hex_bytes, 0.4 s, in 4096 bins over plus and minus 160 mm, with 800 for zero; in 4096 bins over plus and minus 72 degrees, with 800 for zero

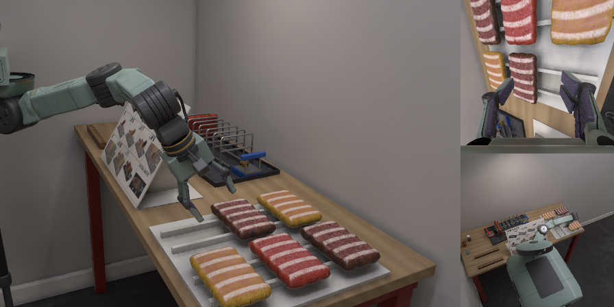R -18 390 800, 44 87 23, -77 50 -40, 81. Base. Camera 505, 2 34 94, 100 -5 0

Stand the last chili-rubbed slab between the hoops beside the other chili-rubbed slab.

80080080080080080053F8636DF800
